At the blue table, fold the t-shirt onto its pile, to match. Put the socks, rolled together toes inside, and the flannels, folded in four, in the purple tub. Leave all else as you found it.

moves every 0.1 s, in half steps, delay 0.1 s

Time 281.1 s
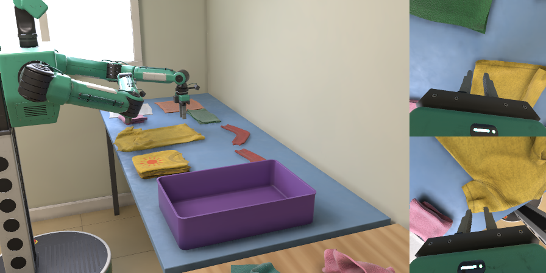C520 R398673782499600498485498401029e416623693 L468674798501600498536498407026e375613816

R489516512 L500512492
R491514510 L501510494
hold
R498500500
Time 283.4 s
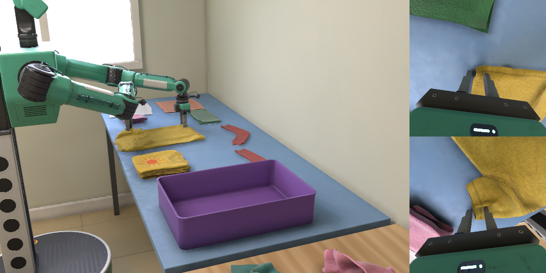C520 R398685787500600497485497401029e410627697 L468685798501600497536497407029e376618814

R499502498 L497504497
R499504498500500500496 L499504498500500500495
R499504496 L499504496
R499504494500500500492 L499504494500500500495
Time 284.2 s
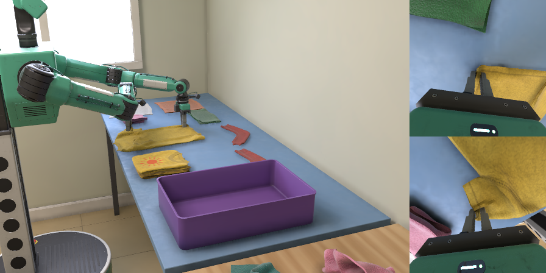C520 R397685786500600496485496401014e410627696 L469685797502600497536496407012e376618813

R500504492 L500504492
R500502492500500500497 L499504494500500502497
R500502490 L499504494
R500504490 L499504494
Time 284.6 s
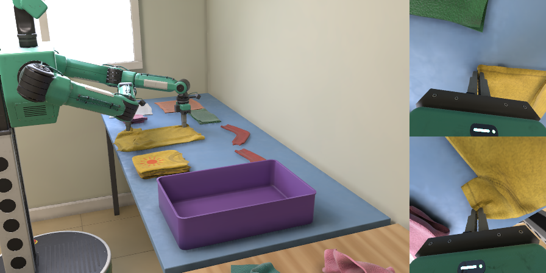C520 R397685784500600496485496401005e411628695 L469685796501600497536497407004e377618812

L499504494
hold
L499502498
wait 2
L499504498
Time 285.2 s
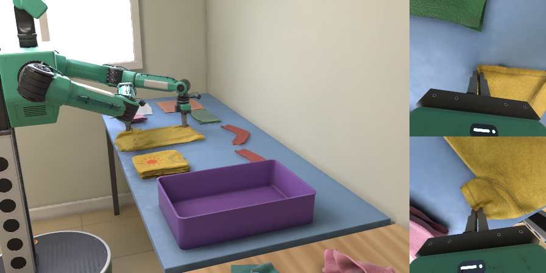C520 R397685784500600497485497401005e411628695 L470685795501600497536497407004e377618812

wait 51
R501492494500496500500 L497498495
R502480490502492500500 L497492495502498500500
R503472488502490500495 L499486494
R501464486502488500500 L499482494502500500500
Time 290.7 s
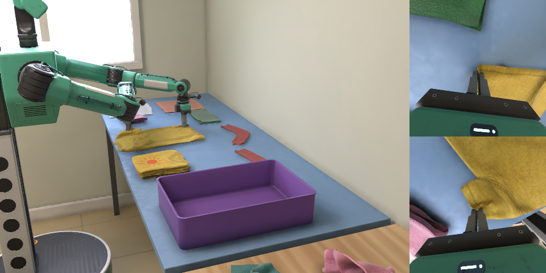C520 R397682783499600497489497401004e413627693 L470684795501600497536497407004e377618812

R502460484502486500500 L500478492502500500500
R504460482502484499500 L500478492504500501500
R507460479504482499500 L500478490
R508460475504482501500 L501480488502500500500
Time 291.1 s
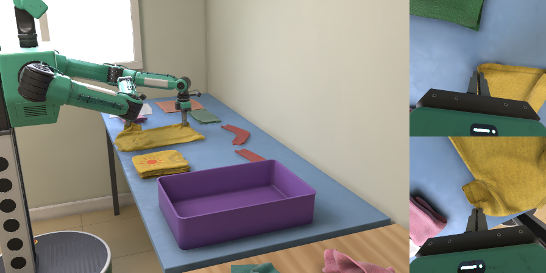C520 R398674780500600499500499400003e418624689 L470680794500600499536499407004e378616812

R508460473504482501500 L503480486502500500500
R509462469502482500500 L504482484504500501500
R510464467501482502500e527482472 L502484484
R512468466503484503500 L502484484502500500500
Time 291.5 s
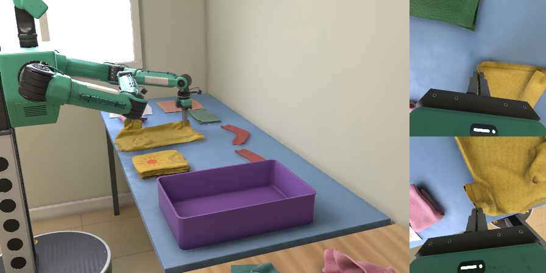C520 R401666774499600502514502401003e424621684 L471676791500600501536501407004e380614811

R512472466504486501500 L504484484502500500500
R510476467504488501500 L504486484504500501500
R507478469501488502500 L501490486
R508484473501490502500 L501492488
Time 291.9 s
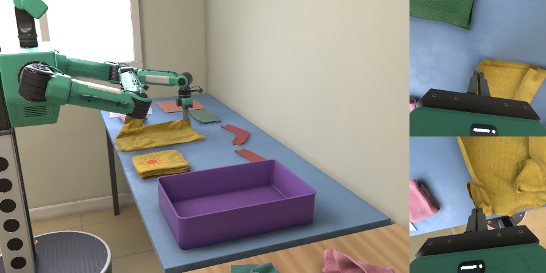C520 R403660767498600504524505403003e428619677 L472674788499600503536503407004e381613809

R504490484
hold
hold
L499498498
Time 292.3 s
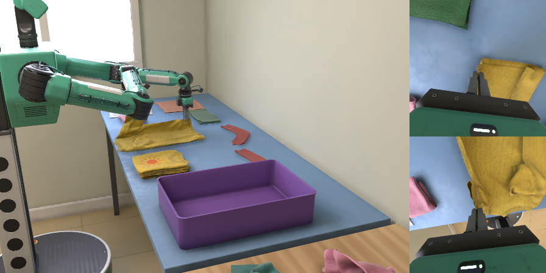C520 R404659765497600505527505404003e429619675 L472673787499600503536503407004e382613809

hold
hold
hold
R502494490502496500500 L499496496502500500500
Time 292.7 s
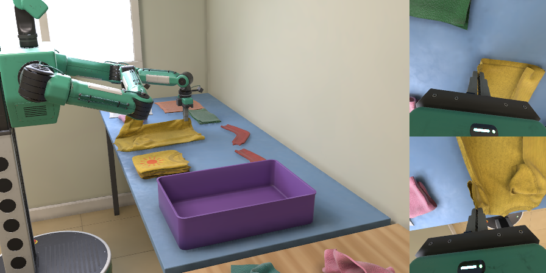C520 R404659765497600505527505404003e429619675 L472673787499600503536503407004e382613809

R504490482504492501500 L500496492
R506488477506490501500 L503494488503500503500
R508490475506488501500 L503494486
R508490473506488501500 L503494486504500501500
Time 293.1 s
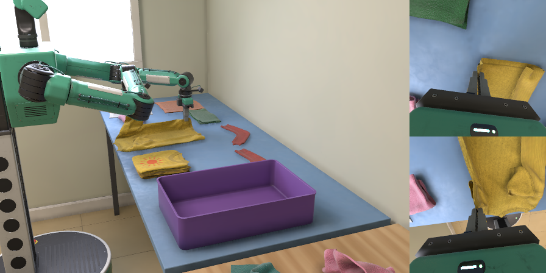C520 R405657761496600507533508406003e432620669 L473673786498600505536505407004e383612806

R509490471505486503500 L503494486504500501500
R507492469507486504500 L504494484506500501500
R510494467507486504500 L504496484506500501500
R510496465507484504500 L504496482503500503500
